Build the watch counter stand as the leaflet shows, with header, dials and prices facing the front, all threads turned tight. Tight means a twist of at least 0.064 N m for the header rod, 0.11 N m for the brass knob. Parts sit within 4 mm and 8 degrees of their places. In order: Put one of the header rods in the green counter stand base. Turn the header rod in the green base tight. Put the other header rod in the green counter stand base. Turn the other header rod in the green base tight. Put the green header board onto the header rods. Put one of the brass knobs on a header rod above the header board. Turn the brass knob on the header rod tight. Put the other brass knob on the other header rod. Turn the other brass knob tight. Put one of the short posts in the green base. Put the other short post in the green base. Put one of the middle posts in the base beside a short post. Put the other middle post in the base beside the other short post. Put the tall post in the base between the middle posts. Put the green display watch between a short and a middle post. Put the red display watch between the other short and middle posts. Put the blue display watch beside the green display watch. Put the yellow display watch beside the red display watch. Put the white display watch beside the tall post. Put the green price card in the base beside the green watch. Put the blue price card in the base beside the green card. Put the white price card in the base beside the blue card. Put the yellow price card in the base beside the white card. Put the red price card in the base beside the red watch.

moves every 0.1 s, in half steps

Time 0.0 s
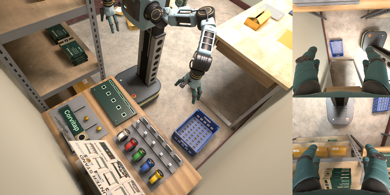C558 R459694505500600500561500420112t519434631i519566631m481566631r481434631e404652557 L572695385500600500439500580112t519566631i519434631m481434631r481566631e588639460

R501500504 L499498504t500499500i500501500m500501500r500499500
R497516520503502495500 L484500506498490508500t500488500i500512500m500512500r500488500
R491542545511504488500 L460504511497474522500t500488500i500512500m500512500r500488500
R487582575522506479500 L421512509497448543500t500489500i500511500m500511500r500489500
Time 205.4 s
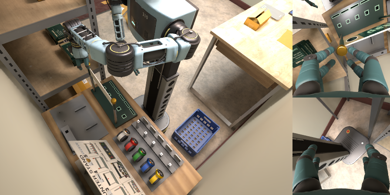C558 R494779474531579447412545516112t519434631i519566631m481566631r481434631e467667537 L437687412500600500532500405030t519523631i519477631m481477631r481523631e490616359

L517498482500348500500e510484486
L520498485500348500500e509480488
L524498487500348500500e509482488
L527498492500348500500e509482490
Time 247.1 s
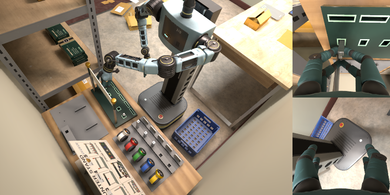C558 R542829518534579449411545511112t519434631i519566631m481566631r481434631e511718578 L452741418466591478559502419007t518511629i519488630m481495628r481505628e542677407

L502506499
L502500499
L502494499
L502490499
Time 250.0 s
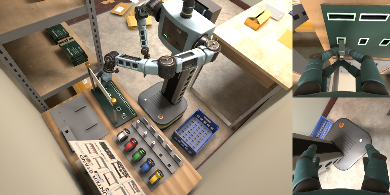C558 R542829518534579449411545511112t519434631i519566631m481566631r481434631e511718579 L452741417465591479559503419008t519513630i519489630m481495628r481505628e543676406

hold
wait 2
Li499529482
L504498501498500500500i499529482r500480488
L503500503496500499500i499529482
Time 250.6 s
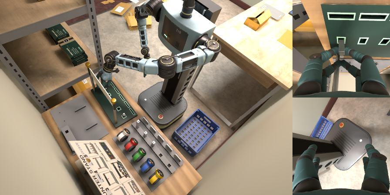C558 R542829518534579449411545511112t519434631i519566631m481566631r481434631e511718579 L452740417465591478559503419008t519513630i519489630m481495628r481505628e543676406

L503502505494500499500i499529482
L503508503
L503512503496500499500
L504512501
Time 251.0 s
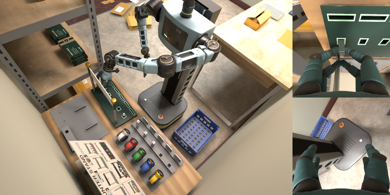C558 R542829518534579449411545511112t519434631i519566631m481566631r481434631e511718579 L452741418466591476559501419008t519513630i519489630m481495628r481505628e542676408

L504510501
hold
hold
hold
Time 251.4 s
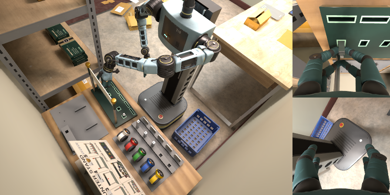C558 R542829518534579449411545511112t519434631i519566631m481566631r481434631e511718579 L452742418466591475559500419008t519513630i519489630m481495628r481505628e542677408

hold
L502504499
L502510499t500486494i500522488m500516491r500484491
L504512499t500495499i500508497m500505498r500495498
L504510499t500501500i500499500m500499500r500501500
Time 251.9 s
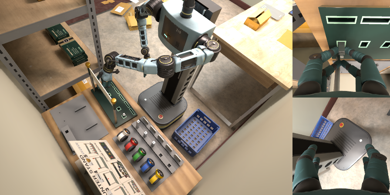C558 R542829518534579449411545511112t519434631i519566631m481566631r481434631e511718579 L452744418466591475559500419009t519513631i519488630m481495628r481506628e542677408

Lt500503500i500497500m500497500r500503500
L502498500t500505500i500496500m500496500r500505500
L502482500t500508500i500493500m500490501r500510501
L502456500t500505500i500493500m500489502r500510502
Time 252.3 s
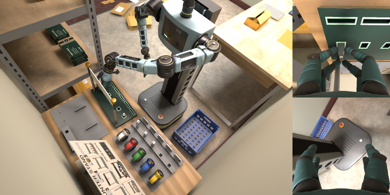C558 R542829518534579449411545511112t519434631i519566631m481566631r481434631e511718579 L452744418466591475559500419019t519519631i519484631m481489629r481511629e542678408

L504414499i500495500m500491502r500509502e504452491
L507380496m500494501e510434484
L521368481m500496501r500504501
L540378463
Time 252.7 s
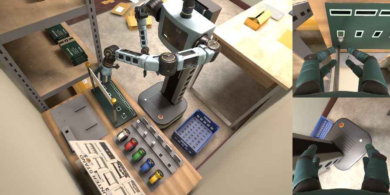C558 R542829518534579449411545511112t519434631i519566631m481566631r481434631e511718579 L453728417466591475559500419026t519521631i519479631m481480631r481520631e543669405

L566408434500498500500
L591438408
L609466385e604472390
L623482374500496498500e620478394
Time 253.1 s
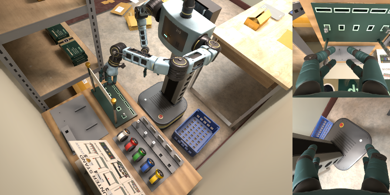C558 R542829518534579449411545511112t519434631i519566631m481566631r481434631e511718579 L464716405465590475559500419026t519521631i519479631m481479631r481521631e555662391

L628490369
L632494370500496498500
L630498370
L630504368500496498500e645510442
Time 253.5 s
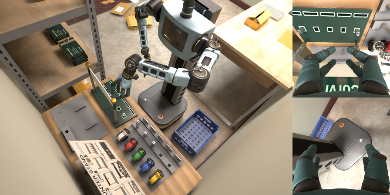C558 R542829518534579449411545511112t519434631i519566631m481566631r481434631e511718579 L484715384466590474560500420026t519521631i519479631m481479631r481521631e576661376

L630512368e639514457
L630520370500496498500e638518469
L630526370e635524481
L629528372500496498500e630526492
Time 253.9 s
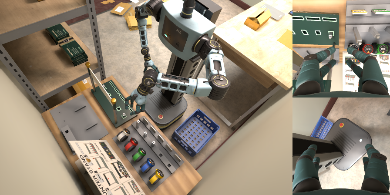C558 R542829518534579449411545511112t519434631i519566631m481566631r481434631e511717579 L504717363466591474562500421026t519521631i519479631m481479631r481521631e599663370

L629530372e619528501
L627532373499496498500e605526508
L615534381498496500500
L599538393
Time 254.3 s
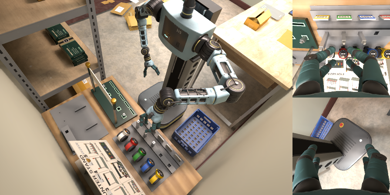C558 R542829518534579449411545511112t519434631i519566631m481566631r481434631e511718579 L521721345467591474563500422026t519521631i519479631m481479631r481521631e617668370

L574542413
L545544435
L520540460
L505532479
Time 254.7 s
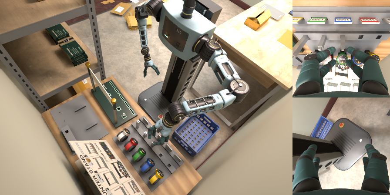C558 R542829517534579449411545511112t519434631i519566631m481566631r481434631e511718579 L533729330467591474563500423026t519521631i519479631m481479631r481521631e622671371

hold
L499508498
hold
hold
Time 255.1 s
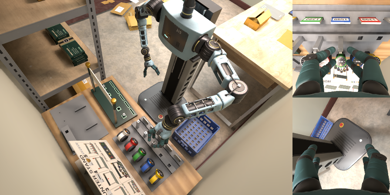C558 R542829518534579449411545511112t519434631i519566631m481566631r481434631e511718579 L533732328467591473564500423026t519521631i519479631m481479631r481521631e621671371

hold
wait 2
L500498506
hold
hold
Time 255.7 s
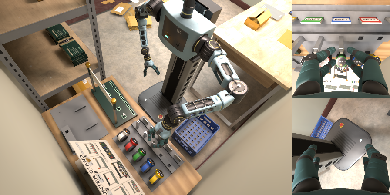C558 R542829518534579449411545511112t519434631i519566631m481566631r481434631e511718579 L532732329467591473564500423026t519521631i519479631m481479631r481521631e621671371

L500498502
hold
hold
L501498502
L500502502
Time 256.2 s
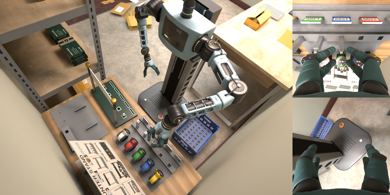C558 R542829518534579449411545511112t519434631i519566631m481566631r481434631e511718579 L532732329467591473564500423026t519521631i519479631m481479631r481521631e621671371

L498508500
L495518497t500498499i500503499m500503499r500497499
L490532491500498500500t500493498i500511497m500512497r500489497
L488538491t500498500i500504499m500505499r500496499
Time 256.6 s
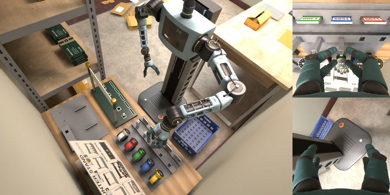C558 R542829518534579449411545511112t519434631i519566631m481566631r481434631e511718579 L531735328468591473564500423017t519517630i519484629m481485630r481516630e619672371

L488534491t500493498i500511496m500512496r500488496
L491524494t500498502i500500502m500501502r500499502
L495512497i500500502m500500502r500500502
Lt500504501i500494502m500499502r500501502
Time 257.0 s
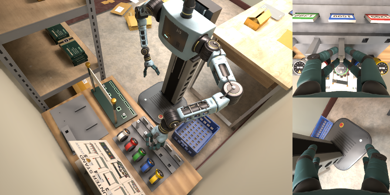C558 R542829518534579449411545511112t519434631i519566631m481566631r481434631e511718579 L529739327468591473564500423014t519515631i519485630m481488631r481513630e616673370

Lt500497499i500503499m500504499r500497499
L501500502t500487495i500517493m500517492r500483492
Lt500479490i500529485m500527484r500473484
Lt500498499i500503499m500501500r500499500
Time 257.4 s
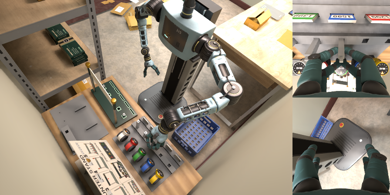C558 R542829518534579449411545511112t519434631i519566631m481566631r481434631e511718579 L529740327468591473564500423008t519512630i519488629m481495628r481506628e616673370

Lt500491496i500515494m500511495r500489495
L501496502t500483492i500526486m500522487r500478487
L501486502t500480490i500529483m500526483r500475484
L500472502i500529483r500475484
L497444505
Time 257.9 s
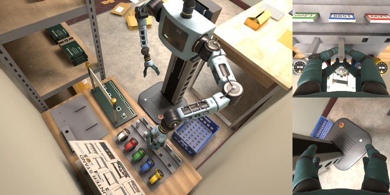C558 R542829517534579449411545511112t519434631i519566631m481566631r481434631e511718579 L529738327468591473564500423008t519512630i519488629m481496628r481506628e617673370

L491420510e500478500
L479404526500502500500e496468501
L462400544
L440402567
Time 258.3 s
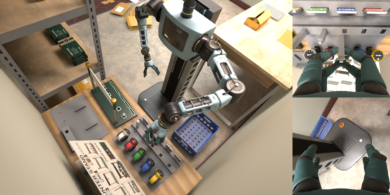C558 R542829517534579449411545511112t519434631i519566631m481566631r481434631e511718578 L528727329467591473564500423008t519512630i519488629m481496628r481506628e616669370

L421408585500502500500
L409414599500504500500
L403424605
L402446609500504500500e412462505
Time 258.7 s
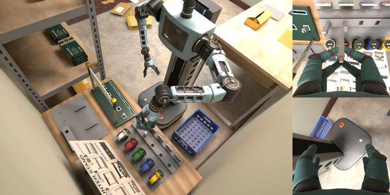C558 R542829518534579449411545511112t519434631i519566631m481566631r481434631e511718579 L513711344467591473563500422008t519512630i519488629m481496628r481506628e607664370

L402474609500504500500
L403510607500504500500
L403542607500504500500
L403568605502504500500
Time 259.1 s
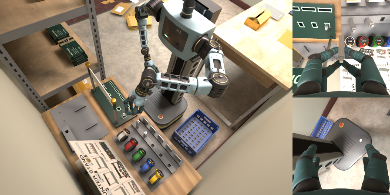C558 R542829518534579449411545511112t519434631i519566631m481566631r481434631e511718579 L499709359467591474562499421008t519512630i519488629m481496628r481506628e592660371

L406580604501504502500
L416586596501504502500e402528529
L427584583500504502500e416528530
L447578561e433528526
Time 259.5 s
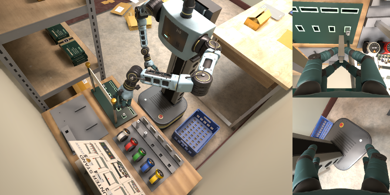C558 R542829518534579449411545511112t519434631i519566631m481566631r481434631e511717579 L483723376467591475560500420008t519512630i519488629m481496628r481506628e576664376

L467572541e451528521
L484556523
L493540511
L500520502
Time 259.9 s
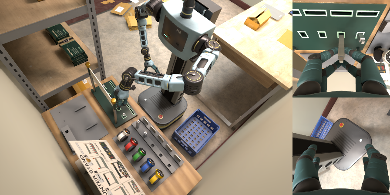C558 R542829518534579449411545511112t519434631i519566631m481566631r481434631e511718579 L478733382466591475559499420008t519512630i519488629m481496628r481506628e570668378

L502508500
hold
hold
Li500529482
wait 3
L504498499
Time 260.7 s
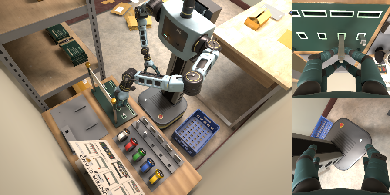C558 R542829518534579449411545511112t519434631i519566631m481566631r481434631e511718579 L478734382466591475559500419008t519512630i519488629m481496628r481506628e570669378

hold
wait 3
L502500500
L500502500
L500504500
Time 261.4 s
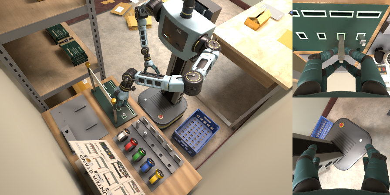C558 R542829518534579449411545511112t519434631i519566631m481566631r481434631e511718579 L478735382466591475559500419008t519512630i519488629m481496628r481506628e570669378

L500506500500502500500
L502510500
L502512500
L502512500
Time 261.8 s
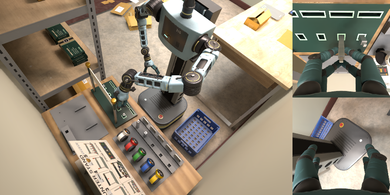C558 R542829518534579449411545511112t519434631i519566631m481566631r481434631e511718579 L478736382466591475559500419008t519512630i519488629m481496628r481506628e570669378

L502510499
hold
hold
hold
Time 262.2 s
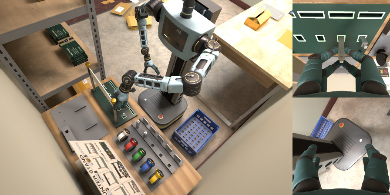C558 R542829518534579449411545511112t519434631i519566631m481566631r481434631e511718579 L478738381466591475559500419008t519512630i519488629m481496628r481506628e570670378

hold
L502504500
L502510500t499486493i500523487m500520488r500481488
L502512500t500495498i500508497m500507497r500493497
L502510499t500501500i500499500m500499500r500501500
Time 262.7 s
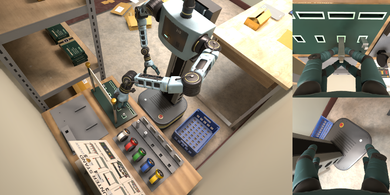C558 R542829518534579449411545511112t519434631i519566631m481566631r481434631e511718579 L478739381466591475559500419009t519513630i519488630m481495628r481506628e569671378

Lt500503500i500497500m500497500r500503500
L502500499t500505500i500495500m500495500r500505500
L502484500t500507500i500493500m500489501r500510501
L502458500t500505501i500493501m500489502r500510502
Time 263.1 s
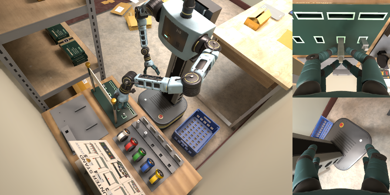C558 R542829518534579449411545511112t519434631i519566631m481566631r481434631e511718579 L478739381466591475559500419019t519518630i519483630m481489629r481512629e569671378

L502418500i500497501m500491502r500508502
L507384498t500501501i500498501m500494501r500506501e513450497
L520374486m500496501r500504501e527444492
L540386473500498500500t500501500
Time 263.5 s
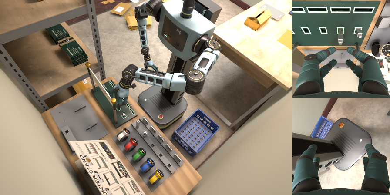C558 R542829518534579449411545511112t519434631i519566631m481566631r481434631e511718579 L478727381466591475559500419026t519521631i519479631m481481631r481520630e572664378

L570422450
L597458428500496500500
L620490411500494500500
L635510400e636512468
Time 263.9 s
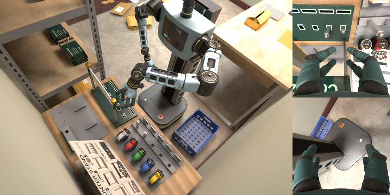C558 R542829518534579449411545511112t519434631i519566631m481566631r481434631e511718579 L489715373466590474560500420027t519522631i519479631m481479631r481521631e586661373

L642522396500494498500e640520478
L642526396500494498500e637520489
L630534403500494498500
L611542411500494498500
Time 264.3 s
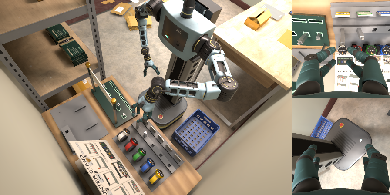C558 R542829518534579449411545511112t519434631i519566631m481566631r481434631e511718579 L513718354467590474562500422027t519522631i519479631m481479631r481521631e608664370

L577556425
L544566441
L514562460
L500550475
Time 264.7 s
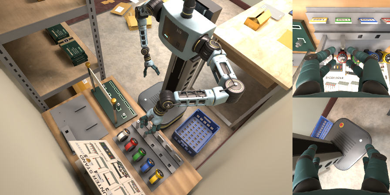C558 R542829517534579449411545511112t519434631i519566631m481566631r481434631e511718579 L522728343468591474563500423027t519522631i519479631m481479631r481521631e615669370

L497530489
hold
hold
hold
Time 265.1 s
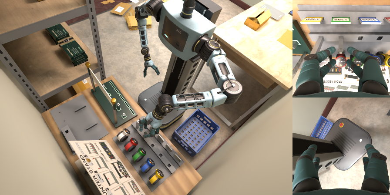C558 R542829518534579449411545511112t519434631i519566631m481566631r481434631e511718579 L522732342468591473564500423027t519522631i519479631m481479631r481521631e614670370

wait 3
L500498502
hold
hold
L500498502
hold
hold
L498506500
L496514499m500501500
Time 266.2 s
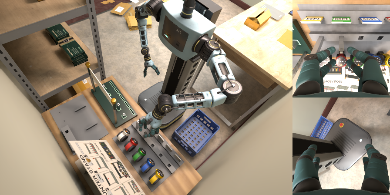C558 R542829518534579449411545511112t519434631i519566631m481566631r481434631e511718579 L521732342468591473564500423027t519522631i519479631m481479631r481521631e613670370

L491528494t500496499i500508498m500508498r500492498
L488538491t500497500i500502500m500502500r500498500
L488538491500498502500t500494498i500510497m500510497r500490497
L491528494t500498501i500502501m500503501r500498501
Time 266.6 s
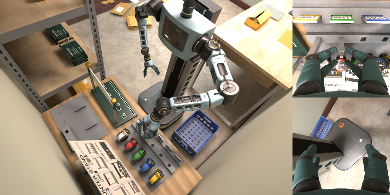C558 R542829518534579449411545511112t519434631i519566631m481566631r481434631e511718578 L519737340468591473564500423019t519518630i519483630m481484630r481516630e611671369

L497518497t500497501i500502501m500503501r500497501
L499508498i500501501m500502501r500499501
Lt500496501i500503501m500503501r500497501
Lt500495500i500504500m500503500r500496500
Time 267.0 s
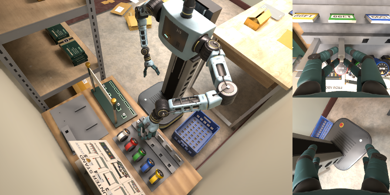C558 R542829518534579449411545511112t519434631i519566631m481566631r481434631e511718579 L519739340467591473564500423013t519515631i519486631m481488631r481513631e610672369

Lt500496498i500505498m500506498r500495498
Lt500489494i500518491m500517491r500484492
Lt500483491i500527485m500525485r500476486
Lt500485492i500525486m500519488r500481488
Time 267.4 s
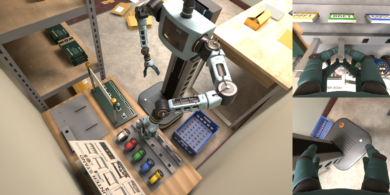C558 R542829518534579449411545511112t519434631i519566631m481566631r481434631e511718579 L518740340467591473564500423008t519512630i519488630m481495628r481506628e610672369

L501488502t500483492i500527484m500521487r500479487
L501470502t500483491i500528483m500522486r500478486
L501434502t500481491i500530482m500523485r500477485e506476501
L500392502m500523484e510466502
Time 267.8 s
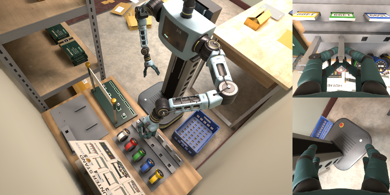C558 R542829518534579449411545511112t519434631i519566631m481566631r481434631e511718579 L519737340467591473564500423008t519512630i519488630m481496628r481506628e610671369

L493366511i500530481m500524484e503458503
L479360526500502500500e487456503
L456376551m500523484
L430404579
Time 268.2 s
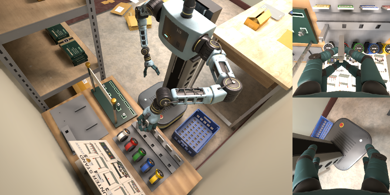C558 R542829518534579449411545511112t519434631i519566631m481566631r481434631e511718579 L516715343467590473564500423008t519512630i519488630m481496628r481506628e610664370

L407432606500504498500
L392454623e398464511
L386470632500504500500e386468519
L385486636500504500500e379470529
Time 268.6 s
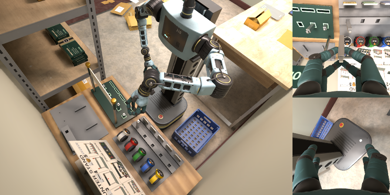C558 R542829518534579449411545511112t519434631i519566631m481566631r481434631e511718579 L500706360467591473563500422008t519512630i519488630m481496628r481506628e594659371

L385506636
L388526633500504502500
L389546631500506502500
L389558629e377520564
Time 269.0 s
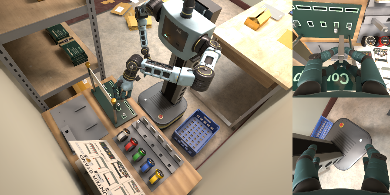C558 R542829518534579449411545511112t519434631i519566631m481566631r481434631e511718579 L484708379467591474562499421008t519512630i519488630m481496628r481506628e574657378

L394568624e380528573
L403576616501504502500e392532578
L420584597501504502500e410544572
L441592570e434550558
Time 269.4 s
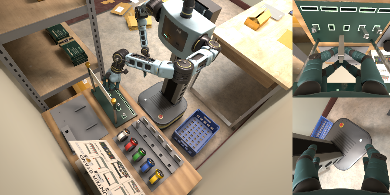C558 R542829518534579449411545511112t519434631i519566631m481566631r481434631e511718579 L465720400467591475560499420008t519512630i519488630m481496628r481506628e556662390

L464588545
L484574521
L496550507
hold
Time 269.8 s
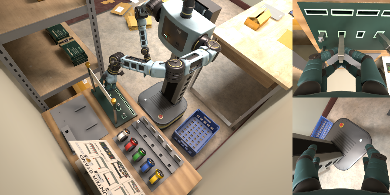C558 R542829518534579449411545511112t519434631i519566631m481566631r481434631e511718579 L460732406466591475559500419008t519512630i519488630m481496628r481506628e550669395

hold
hold
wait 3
L504500499
L505500497
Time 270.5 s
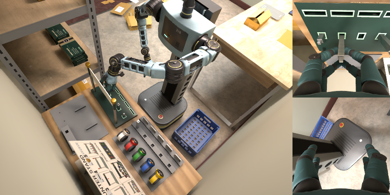C558 R542829518534579449411545511112t519434631i519566631m481566631r481434631e511718579 L460734406466591475559500419008t519512630i519488630m481496628r481506628e550669395

hold
hold
L504498499
hold
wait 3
